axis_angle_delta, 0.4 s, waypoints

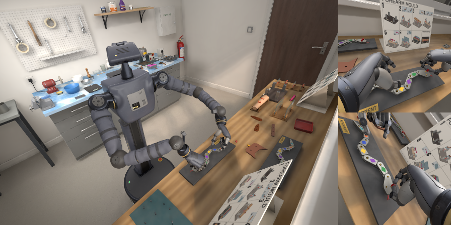R 586 37 45, 0 0 -100, 82 58 0, 1, tips 17 34 107, 19 56 109, 6 45 65, -10 42 58, -22 41 53. L 588 209 90, -2 -72 -70, -100 3 -1, 29, tips 15 -16 124, 15 -77 126, 6 -43 74, -10 -40 66, -21 -39 59. Base. Camera 963 -403 824, -66 50 -56, 65 75 -9

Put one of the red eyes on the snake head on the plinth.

right position: 0.0 -0.1 -0.8; gripper: 0.0; thumb: 0.1 0.4 -0.2; index: 0.0 -0.4 -0.2; middle: 0.0 0.0 0.0; little: 0.0 0.0 0.0
left thumb: 0.0 0.0 0.0; index: 0.0 0.0 0.0; middle: 0.0 0.0 0.0; ring: 0.0 0.0 0.0; little: 0.1 0.0 0.0
base: 0.0 0.0 0.0
